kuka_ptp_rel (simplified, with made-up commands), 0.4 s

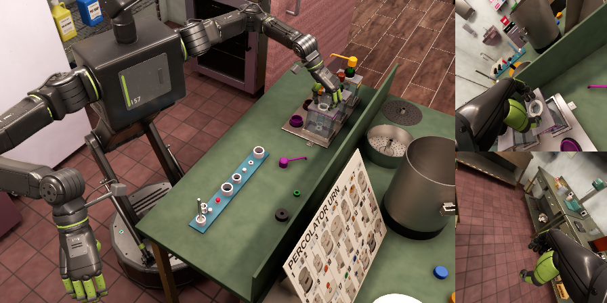R joints 107 67 -96 97 -112 75 -126, 541 -396 265, 1 0 -100, 93 -37 1, 50, tips 15 14 124, 21 79 125, 4 80 125, -12 80 122, -27 82 109. L joints 122 108 -120 112 64 -60 28, 376 535 149, 2 2 -100, -95 -30 -3, 40, tips 15 -19 124, 24 -74 125, 6 -74 125, -10 -41 62, -21 -40 56. Torso joints 395. Base. Camera 1016 -423 1066, -54 43 -73, 63 78 -1

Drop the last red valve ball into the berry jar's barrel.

R: GRIP(50.6)
L: PTP_REL {A1 0.16, A2 -0.34, A3 2.22, A4 0.44, A5 1.15, A6 -2.26, A7 -0.27}
L: GRIP(39.9)
L: SET_ring({ring_x 0.1, ring_y -0.5, ring_z 1.4})
L: SET_little({little_x 0.1, little_y -0.2, little_z 1.3})
